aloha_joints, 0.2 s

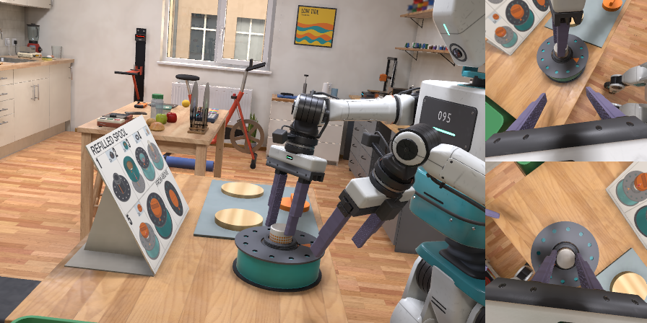R joints 84 11 -80 84 -104 91 42, 508 16 108, 15 8 -99, 49 -87 1, 48. L joints 55 60 -47 120 -92 79 -15, 438 172 133, 20 -46 -87, -92 -39 0, 100. Torso joints 387. Camera 830 999 500, -22 -95 -24, -98 20 9
[0.964, 1.049, -0.822, 2.090, -1.598, 1.382, -0.259, 0.78, 1.472, 0.190, -1.402, 1.461, -1.808, 1.587, 0.728, 0.37, 0.387]

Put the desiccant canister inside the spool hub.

[0.964, 1.050, -0.822, 2.091, -1.598, 1.380, -0.260, 0.78, 1.449, 0.194, -1.417, 1.465, -1.828, 1.563, 0.731, 0.30, 0.387]
